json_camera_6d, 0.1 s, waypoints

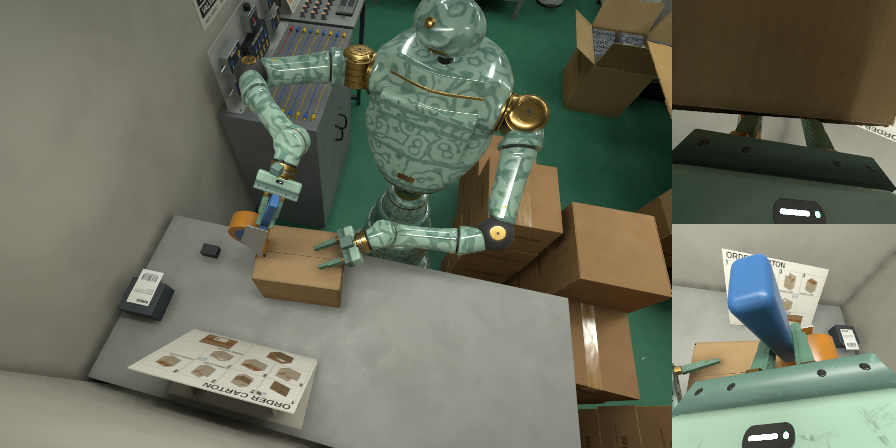R -178 -6 867, -33 94 8, -92 -30 -27, 22. L -48 99 1028, -93 33 17, 22 85 -48, 50. Base. Camera 1148, -2 -49 -87
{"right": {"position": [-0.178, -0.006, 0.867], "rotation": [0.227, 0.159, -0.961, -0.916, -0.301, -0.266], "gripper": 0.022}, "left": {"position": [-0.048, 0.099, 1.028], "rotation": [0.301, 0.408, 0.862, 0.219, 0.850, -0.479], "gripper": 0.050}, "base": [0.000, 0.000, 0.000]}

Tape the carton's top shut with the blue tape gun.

{"right": {"position": [-0.136, 0.004, 0.870], "rotation": [0.269, 0.177, -0.947, -0.893, -0.323, -0.314], "gripper": 0.000}, "left": {"position": [-0.047, 0.105, 1.038], "rotation": [0.327, 0.398, 0.857, 0.221, 0.850, -0.479], "gripper": 0.050}, "base": [0.000, 0.000, 0.000]}
